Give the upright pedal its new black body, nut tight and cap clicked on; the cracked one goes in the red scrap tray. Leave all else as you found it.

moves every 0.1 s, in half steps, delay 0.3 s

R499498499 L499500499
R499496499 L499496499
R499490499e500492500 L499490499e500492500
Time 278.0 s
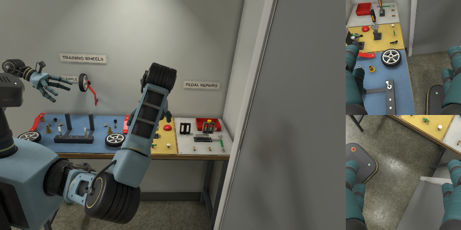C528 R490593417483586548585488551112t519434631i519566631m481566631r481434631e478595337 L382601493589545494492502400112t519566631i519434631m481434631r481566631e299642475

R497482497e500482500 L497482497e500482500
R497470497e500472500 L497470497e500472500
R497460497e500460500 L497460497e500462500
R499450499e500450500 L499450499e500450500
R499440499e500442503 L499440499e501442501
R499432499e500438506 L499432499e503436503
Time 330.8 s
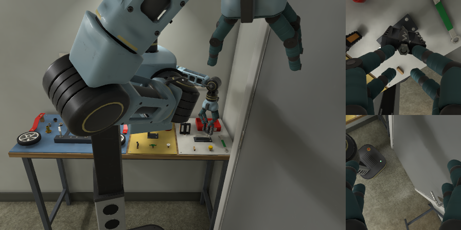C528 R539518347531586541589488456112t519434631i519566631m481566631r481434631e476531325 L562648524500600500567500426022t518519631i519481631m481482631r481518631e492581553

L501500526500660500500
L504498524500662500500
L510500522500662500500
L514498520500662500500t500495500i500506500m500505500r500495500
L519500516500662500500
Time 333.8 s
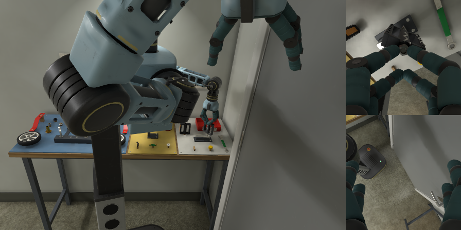C528 R539518347531586541589488456112t519434631i519566631m481566631r481434631e476531326 L564648523500600500596500474009t518512631i519488631m481494628r481506628e494584551

L521498512500338500500
L517498517500338500500
L512498521500338500500
L507500524500338500500
L503500525500338500500
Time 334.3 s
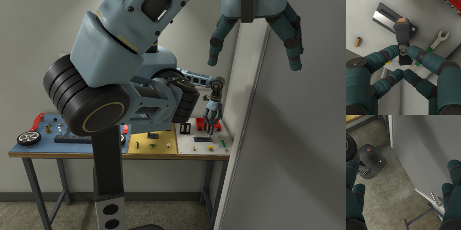C528 R539518347531586541589488456112t519434631i519566631m481566631r481434631e476531326 L569648524500600499568501574009t518512631i519488631m481494628r481506628e497588548

L496498525500340500500
L492498523500350500500t500494498i500510496m500504498r500496498
L491498516500392500500t500498500i500503499m500501500r500499500
L495498506500450500500t500501500i500499500m500499500r500501500
L499498496500528500500t500503500i500497500m500497500r500503500
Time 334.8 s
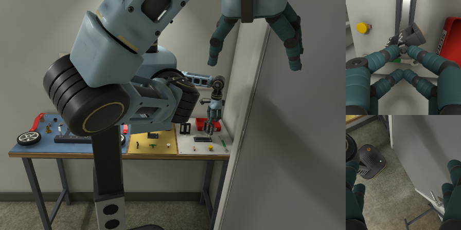C528 R539518347531586541589488456112t519434631i519566631m481566631r481434631e476531326 L570648529500600499467501594009t518512631i519488631m481494628r481506628e495591547

L502500486502592499500t500505500i500495500m500495500r500505500
L504500478502632499500t500504500
L500500476502652499500t500502500m500494501r500505501
L495498475500658500500t500501500m500494502r500506502
L490498478500660500500m500494502
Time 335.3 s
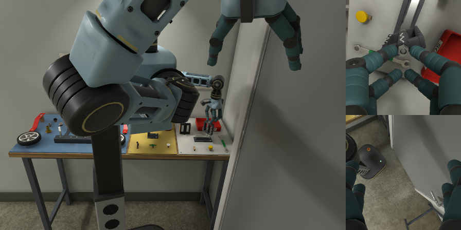C528 R539518347531586541589488456112t519434631i519566631m481566631r481434631e476531326 L570648528500600500480500598018t518517631i519483632m481490629r481511629e496590547

L485498479500662500500r500504501
L480498482500662500500m500497501r500503501
L475500486500662500500
L474500491500662500500
L472500498500662500500
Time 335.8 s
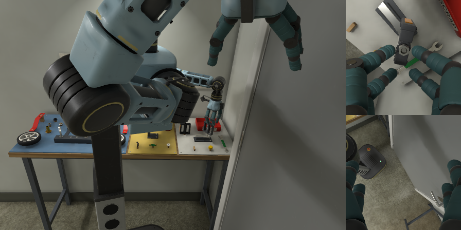C528 R539518347531586541589488456112t519434631i519566631m481566631r481434631e476531326 L569648523500600500577500564021t518518631i519482632m481483631r481517630e496587549

L472498502500662500500r500501500
L474498508500660500500
L476500512500660500500
L480500516499660498500
L483500521499662498500
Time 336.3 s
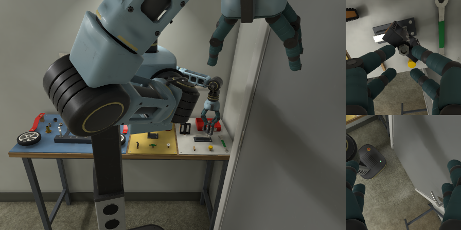C528 R539518347531586541589488456112t519434631i519566631m481566631r481434631e476531326 L564648523500600500592500461021t518518631i519482632m481482631r481518631e494583552

L487500524500662500500
L494498526500662500500
L498498526500662500500
L504500524500662500500
L510500525500662500500
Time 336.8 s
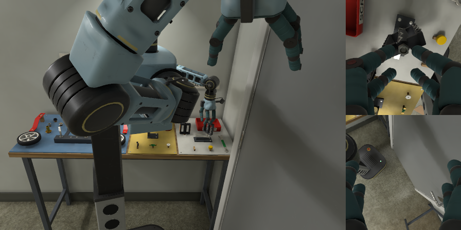C528 R539518347531586541589488456112t519434631i519566631m481566631r481434631e476531326 L561648527500600500508500400021t518518631i519482632m481482631r481519631e491579554

L515500521500662500500t500495500i500506499m500505500r500495500
L519498516499662498500
L520498511500650497500t500495500i500506500m500505500e520486498
L515498504500608497500t500495500i500502500m500505500r500495500
L508498501502562499500t500499499i500502499m500502499r500499499
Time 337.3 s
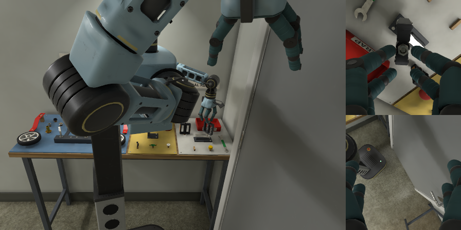C528 R539518347531586541589488456112t519434631i519566631m481566631r481434631e476531326 L563648531500600499415499447014t518515631i519485631m481485631r481516631e492577555

Lt500496498i500507497m500506498r500495498
Lt500493497i500512495m500509496r500491496
Lt500492497i500514494m500511495r500489496
Lm500508496r500492497
L497498500500490500500t500496499i500507498m500501500r500499500
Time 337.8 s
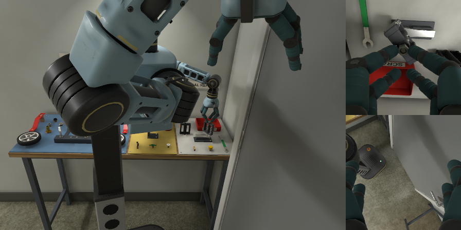C528 R539518347531586541589488456112t519434631i519566631m481566631r481434631e476531326 L565648532500600500400500492010t518513631i519487631m481492630r481509629e494575554

L489498498500448500500i500506498m500499500r500501500
L482498495500404500500
L479500490498370501500
L478500486498354501500i500508497m500502499r500499499
L480500482500348500500t500494498i500509497m500503499r500497499
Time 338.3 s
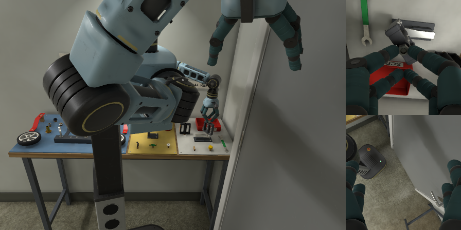C528 R539518347531586541589488456112t519434631i519566631m481566631r481434631e476531326 L564648532500600500404500471010t518513631i519487631m481493629r481508629e493576555

L484498480500346500500i500510496m500504499r500496499
L488498476500344500500t500493497i500512495m500505498r500495498
L494498475500344500500t500492497i500513495m500506498r500494498
L499500474500344500500i500514495m500507497
L504500475500344500500i500514494
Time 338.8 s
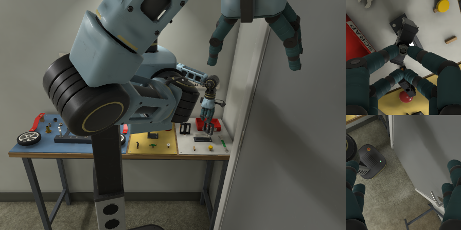C528 R539518347531586541589488456112t519434631i519566631m481566631r481434631e476531326 L561648528500600500473500404009t518512631i519487631m481494629r481507628e491578555

L508500477500344500500m500506497
L513500481500344500500
L516498484500346500500
L519500489500346500500
L521498492500346500500
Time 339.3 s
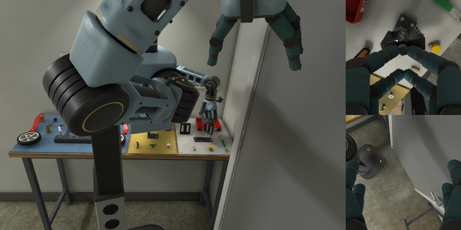C528 R539518347531586541589488456112t519434631i519566631m481566631r481434631e476531326 L562648524500600500570500429009t518512631i519488631m481495629r481507629e492581553

L523500498500344500500
L522500504500344500500
L521500510500344500500
L518500512500344500500
L514500517500344500500e506510491
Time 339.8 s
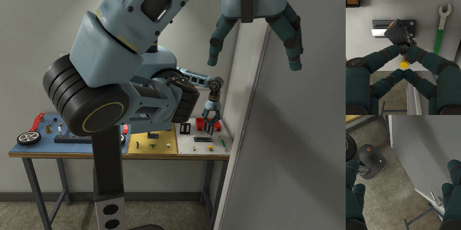C528 R539518347531586541589488456112t519434631i519566631m481566631r481434631e476531326 L567648523500600500597500525009t518512631i519488631m481495629r481507629e496586549

L511500519500346500500
L506500523500346500500
L502500523500346500500
L496500525500344500500
L492500523500344500500
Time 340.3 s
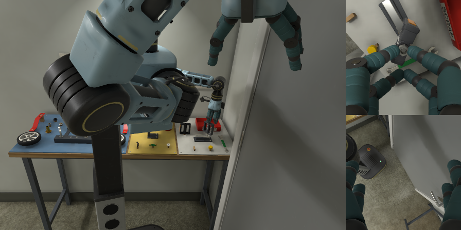C528 R539518347531586541589488456112t519434631i519566631m481566631r481434631e476531325 L570648526500600500527500596009t518512631i519488631m481495629r481507629e497588547

L488498521500354500500
L489490515500396500500
L493482507
L495476503500476500500
L497474500t500493497i500510496m500504498r500496498
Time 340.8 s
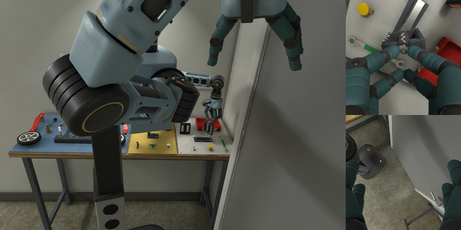C528 R539518347531586541589488456112t519434631i519566631m481566631r481434631e476531325 L569648530500600499435501576008t518512631i519488631m481495629r481507629e494591547

L498480501t500495498i500506498m500500499r500499500
Lt500496498i500505498m500499500r500501500
hold
Lt500497499
hold
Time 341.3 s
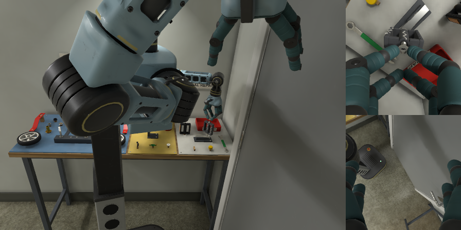C528 R539518347531586541589488456112t519434631i519566631m481566631r481434631e476531325 L569644530500600499427500568009t518512631i519487631m481493629r481507629e494590547

hold
L489498484502518499500
L482498467502540499500
L475502449500576500500
L469506438500606500500
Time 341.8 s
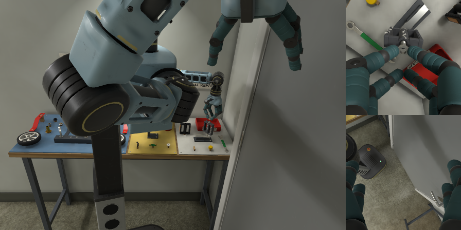C528 R539518347531586541589488456112t519434631i519566631m481566631r481434631e476531325 L569644530500600499428500570010t518513631i519487631m481493629r481508629e494590548

L468508432500628500500t500496499i500507498m500501500r500499500
L464510430500638500500t500495498i500508497m500502499r500498499
L462512431500642500500t500494498i500509497m500504499r500496499
L459516434500644500500t500493497i500510496m500505498r500495498
L455522436500640500500t500492497i500512495m500506498r500494498
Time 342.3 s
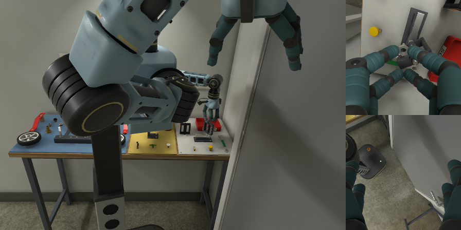C528 R539518347531586541589488456112t519434631i519566631m481566631r481434631e476531325 L563645519500600500488500599010t518513631i519487631m481493629r481508629e493589548

L452534438498636501500i500513495m500506497r500494497
L448562439498632501500m500506497
L443588440500628500500
L443606442500620500500
L449608451500608500500
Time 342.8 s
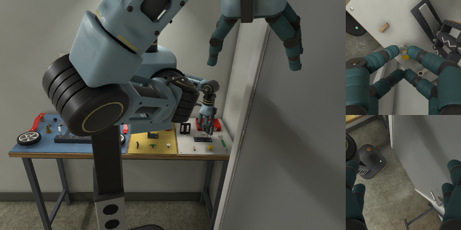C528 R539518347531586541589488456112t519434631i519566631m481566631r481434631e476531325 L555650506500600500573500568009t518512630i519487631m481495628r481507628e492590549

L462592466500578500500
L476570480499548498500
L487554492
L495544496t500494498i500510496m500504498r500496498
L497536500500502500500t500498499i500503499m500501499r500498499
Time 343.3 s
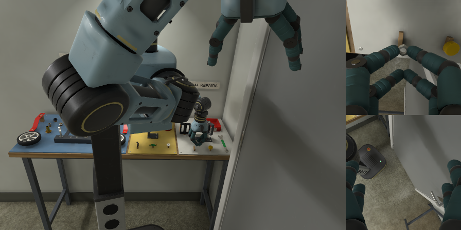C528 R539518347531586541589488456112t519434631i519566631m481566631r481434631e476531325 L546669497500600500600500509008t518512630i519487631m481495628r481507628e491594546

L498526501t500501500i500499500m500499500r500501500
Lt500503500i500497500m500497500r500503500
L498506501t500505500i500495500m500495500r500505500
Lt500507500i500493500m500490501r500509501
Lt500505500i500496500m500490502r500509502
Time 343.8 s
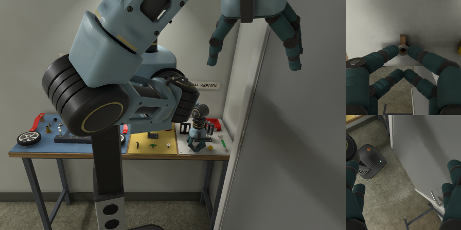C528 R539518347531586541589488456112t519434631i519566631m481566631r481434631e476531325 L546676497500600500600500506012t518514631i519485631m481493629r481508629e491597544

Lm500492502r500507502
hold
L500496500t500506500i500494500m500491501r500508501
L500474500r500508500
L500444500
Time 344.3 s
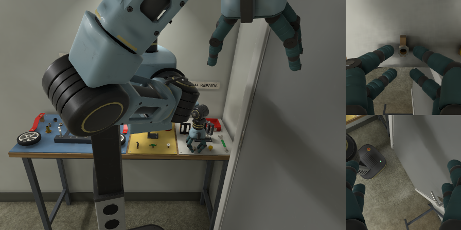C528 R539518347531586541589488456112t519434631i519566631m481566631r481434631e476531325 L546677497500600500600500506024t518520631i519480631m481482631r481518631e491597544

L498402501r500503500
L499372506500502500500
L506366515498508501500
L513378530497522500500
L517408539493554493500
